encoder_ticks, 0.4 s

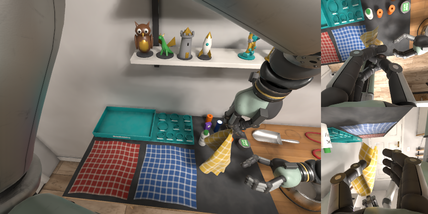R joints 81 71 -111 98 -31 63 -59, 422 -219 128, -20 94 -28, -98 -21 0, 35, tips 0 -27 144, 23 26 146, 0 26 146, -23 26 146. L joints 148 -10 -116 97 -50 44 -72, 445 -111 330, 17 5 -98, -3 -100 -5, 0, tips 0 -5 140, 23 15 138, 0 -16 152, -23 15 139. Torso joints 789. Base. Camera 133 22 651, 69 23 -69, 31 -95 0
2965,2855,788,3163,1698,2767,1381,35,0,-27,144,23,26,146,0,26,146,-23,26,146,3737,1931,723,3149,1476,2547,1231,0,0,-5,140,23,15,138,0,-16,152,-23,15,139,789,0,0,2048

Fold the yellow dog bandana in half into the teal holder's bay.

2953,2846,796,3159,1712,2768,1392,36,0,-28,145,23,25,146,0,25,146,-23,25,146,3762,1921,694,3154,1530,2566,1098,0,0,-21,127,23,15,138,0,18,136,-23,16,138,789,0,0,2048
